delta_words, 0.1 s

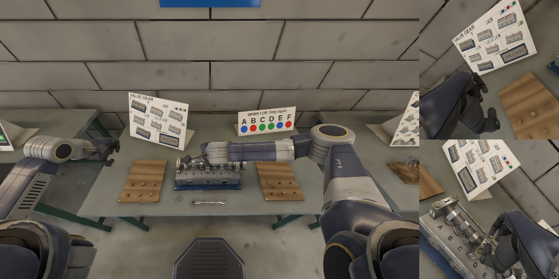R -18 562 361, -1 100 0, -29 -1 96, 9, tips 17 30 106, 18 64 108, 6 44 74, -10 40 66, -21 39 60. L -401 500 336, 0 100 0, 1 0 -100, 20, tips 17 -22 106, 17 -72 108, 6 -43 74, -10 -40 66, -22 -39 60. Base. Head 0 49. Camera 742, 0 75 66, 100 0 0

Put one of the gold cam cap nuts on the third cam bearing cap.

R right 52 near 14 tipright 1 open 1t500500499i500500500m500500500r500500500l500500500 L left 1 tipaway 0 open 1t500500500i500499500m500500500r500500500l500500500 B500500500
